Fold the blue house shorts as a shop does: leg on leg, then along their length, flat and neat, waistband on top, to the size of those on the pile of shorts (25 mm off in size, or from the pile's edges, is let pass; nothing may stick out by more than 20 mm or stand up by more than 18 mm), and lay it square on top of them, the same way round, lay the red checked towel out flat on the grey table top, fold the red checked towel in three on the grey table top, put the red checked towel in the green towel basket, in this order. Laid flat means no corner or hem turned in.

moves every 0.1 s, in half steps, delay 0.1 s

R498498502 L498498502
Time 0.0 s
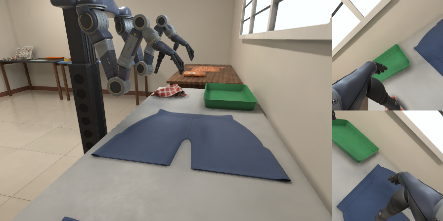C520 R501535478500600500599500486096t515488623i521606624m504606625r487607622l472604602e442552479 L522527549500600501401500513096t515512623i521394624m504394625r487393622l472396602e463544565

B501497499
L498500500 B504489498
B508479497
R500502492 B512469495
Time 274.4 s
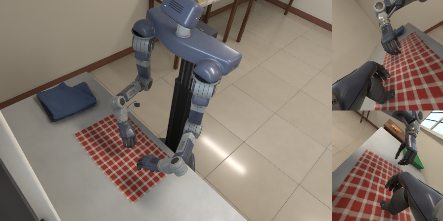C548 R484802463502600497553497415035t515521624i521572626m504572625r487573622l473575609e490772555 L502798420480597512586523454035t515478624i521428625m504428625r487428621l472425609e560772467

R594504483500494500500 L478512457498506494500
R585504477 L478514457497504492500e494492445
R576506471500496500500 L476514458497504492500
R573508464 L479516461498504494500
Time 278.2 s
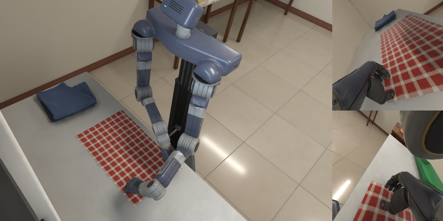C548 R535811435500600500559500419035t515522624i521572626m504572625r487573622l473575609e491769527 L493811396503600504581500441035t515478624i521428625m504428625r487428621l472425609e552764439

L498498504
hold
hold
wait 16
R508502497t500497500i500502500m500502500r500502500l500503500 L508502497t500503500i500498500m500498500r500497500l500498500
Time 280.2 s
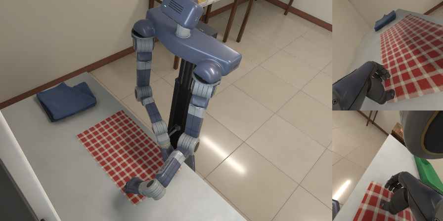C548 R535810435500600500559500419035t515522624i521572626m504572625r487573622l473575609e491769527 L493811396503600504581500441035t515478624i521428625m504428625r487428621l472425609e552764439

R513506490500498500500 L514506489500502500500
R518510487500496500500i500502500l500502500 L516510485i500498500
R518514487500496500500 L516512485500504500500
R513514490498496501500 L513514488
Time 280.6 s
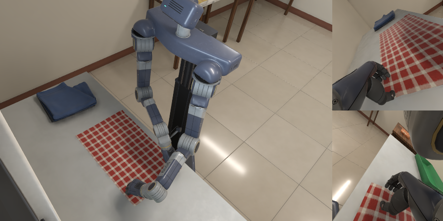C548 R538812433500600500560500420040t515519624i521574626m504574625r487575622l473577609e492768523 L496813393503600505580500440040t515481624i521426625m504426625r487425621l472423609e552763437

R509516496 L508516494
R506518498 L504516499498502501500
R503518500 L503516500
R501516502 L501516502
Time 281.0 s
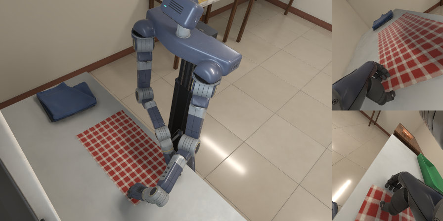C548 R540817431500600500561500421040t515519624i521574626m504574625r487575622l473577609e493767522 L498816392503600504579500438040t515481624i521426625m504426625r487425621l472423609e552762436

R501514502 L501514502
hold
L500500503
R498504504
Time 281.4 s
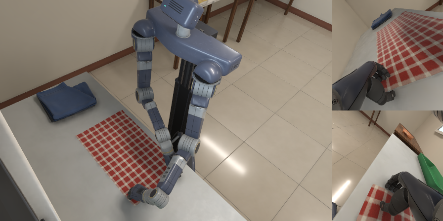C548 R540818431500600500561500421040t515519624i521574625m504574625r487575622l473577609e493767522 L498819392503600504579500438040t515481624i521426625m504426625r487425621l472423609e552762436

Ri500501500 Lm500499501
Rt500505500i500496500m500496500r500495500l500496500 Lt500496500i500504500m500503501r500504500l500505500
Rl500495500 L500502503t500495500i500505500m500504500r500505500
Rm500496500 Lm500504500r500505500
Rm500499500r500495500l500494500 Li500501500m500501500r500505500l500504500
Rt501509499i500495499m500498500r500495500l500495500 Lt501492499i500503499m500502500r500505500l500504500
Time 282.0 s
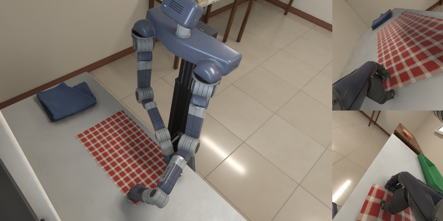C548 R540818431500600500561500421033t515522624i521570625m504570625r487570622l472572609e493767522 L497819392503600504579501438032t515477624i521430625m504430625r487430621l472428609e552762436

Rt501516497i500492498m500497499 Lt501486497i500507498m500503499
Rt501517496i500491498m500496499l500498500 L501502502t501484496i500508498m500504499l500502500
Rt501510497m500496499r500497500l500497500 L501502502t500492498i500505499m500503500r500502500l500502500
Rt501506499i500496500m500496500r500497500l500496500 Lt500494499i500504500m500503500r500503500l500503500
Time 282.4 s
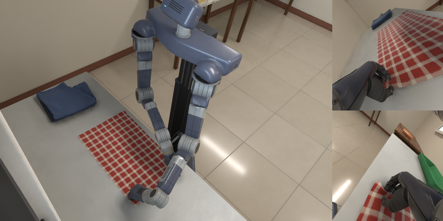C548 R540819431500600500561500421013t516537621i521562624m504567624r487565622l472568609e493767522 L498819392503600504579501438014t516463621i521437623m504433624r487434621l472432609e552762436

Rt500504500i499496500m500496500r500496500 Lt500496499i500503500m500503500
Rt500504500m500496500l500497500 Lt501495499i500504500m500503500r500503500l501503500
Rt500504499i500496499m500496500r500496500l500497500 Lt501496499i500504499m500503500r500503500l501503500
Rt500501500i500498500r500496500l500496500 Lt500497500m500503501r500503500l500503500
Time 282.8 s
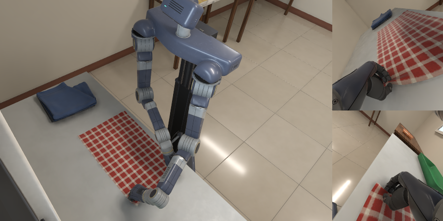C548 R540819431500600500561500421004t516541621i520558624m504562624r487561622l472563609e493767522 L498819392503600504579501438005t516459620i521441623m504436623r487437621l472435609e552762436

Rt500497501i500500501l500496500 Lt500499500i500502500r500503500l500503500
Rt499495502i500501501m500500501r500497499 Lt499502501i500500501
Rt499495502l500498500 Lt499504502r500502500l500503500
Rt499495502r500498500 Lt499505502i500499501r500502500
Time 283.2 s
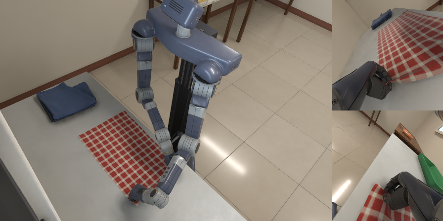C548 R540819431500600500561500421005t516538622i521557624m504560624r487557622l472559609e493767522 L498819392503600504579501438003t516458621i521442624m504439624r487441622l472439609e552762436

Ri500502501l500499500 Lt499505502i500498501m500500501r500502500l500502500
Rt500502500i500499500m500499500 Lt500498500i500501500m500501501r500502500
Rt501508498i500495499m500497499r500499500l500499500 Lt501491497i500504499m500503500l500501500
Rt501512496i500493498m500496499r500499500 Lt501489496i500506498m500504499r500502500l500501500
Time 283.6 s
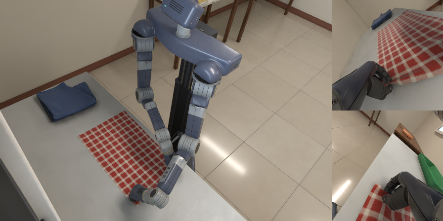C548 R540819431500600500561500421006t515538623i521558624m504560625r487556622l472558609e493767522 L498819392503600504579501438005t515461622i521442624m504440624r487443622l472441609e552762436

Rm500496499r500498500l501498500 Lt501491497l500502500
Rt501507498 Lm500502500
Rt501504499i500497499m500499500r500498500 Lt501494498r500501500
Rt500502500l500499500
